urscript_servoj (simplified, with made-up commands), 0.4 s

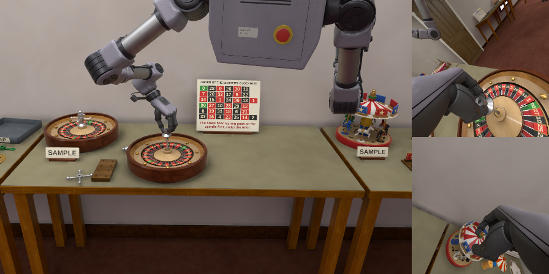R joints 22 8 122 0 -98 0, 532 -329 439, 15 -14 -98, 99 -3 16, 10, tips 15 29 124, 22 64 126, 5 44 74, -11 40 66, -27 38 59. L joints -24 51 108 88 -79 -100, 239 380 156, 2 -6 -100, 26 96 -5, 11, tips 15 -32 124, 21 -59 125, 5 -58 125, -12 -43 56, -28 -40 51. Torso joints 658. Base. Camera -1023 -76 764, 88 20 -43, 24 -97 3
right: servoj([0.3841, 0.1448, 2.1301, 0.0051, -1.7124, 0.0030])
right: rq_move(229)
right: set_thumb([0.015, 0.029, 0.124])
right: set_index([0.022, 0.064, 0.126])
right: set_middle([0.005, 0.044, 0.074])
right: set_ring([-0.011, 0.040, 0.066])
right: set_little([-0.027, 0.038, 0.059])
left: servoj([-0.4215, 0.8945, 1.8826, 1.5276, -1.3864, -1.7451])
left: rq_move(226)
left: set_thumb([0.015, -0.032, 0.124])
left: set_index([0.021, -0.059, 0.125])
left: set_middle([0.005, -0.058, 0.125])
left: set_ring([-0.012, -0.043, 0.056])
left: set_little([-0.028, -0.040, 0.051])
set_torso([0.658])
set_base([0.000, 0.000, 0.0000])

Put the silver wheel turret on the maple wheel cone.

left: servoj([-0.4053, 0.8588, 1.8572, 1.5037, -1.4054, -1.7645])
left: rq_move(255)
left: set_thumb([0.017, -0.052, 0.117])
left: set_index([0.021, -0.047, 0.121])
left: set_middle([0.005, -0.050, 0.121])
